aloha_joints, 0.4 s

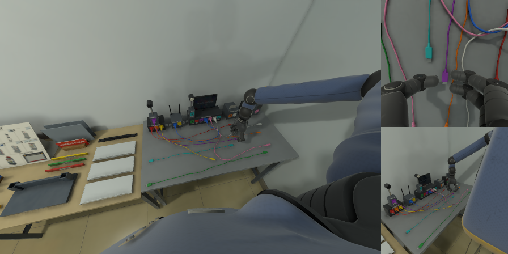R joints 89 64 -120 108 -63 -11 132, 614 -483 828, -1 -4 -100, 100 1 -1, 22, tips 0 -23 158, 15 21 160, -15 21 160. Torso joints 814. Base. Head -12 50. Camera 131 -26 1625, 62 -13 -77, -21 -98 -1
[1.562, 1.113, -2.091, 1.889, -1.100, -0.188, 2.306, 0.14, 0.000, -0.023, 0.158, 0.015, 0.021, 0.160, -0.015, 0.021, 0.160, 0.814, 0.000, 0.000, 0.000, -0.210, 0.874]

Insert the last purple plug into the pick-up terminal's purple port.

[1.558, 1.115, -2.090, 1.888, -1.095, -0.192, 2.306, 0.14, 0.000, -0.023, 0.158, 0.015, 0.021, 0.160, -0.015, 0.022, 0.160, 0.814, 0.000, 0.000, -0.001, -0.210, 0.874]
